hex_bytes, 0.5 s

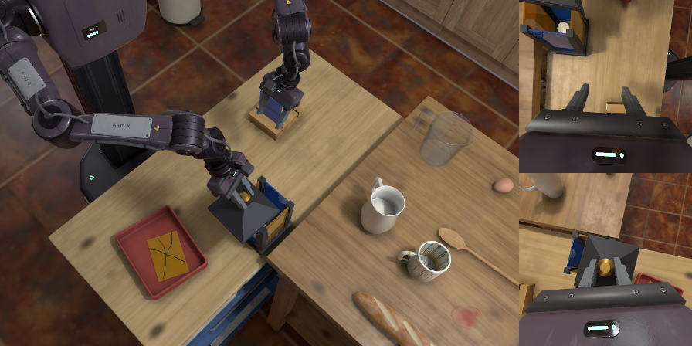R 15 1109 525, 43 87 -23, -46 -1 -89, 29. L 82 1134 791, -26 92 -28, -72 0 69, 60. Base. Camera 1353, 4 88 47, 100 -5 0

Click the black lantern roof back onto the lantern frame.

8366398D184A7E87A7FFB7FF7FC7F8800800800739800800800
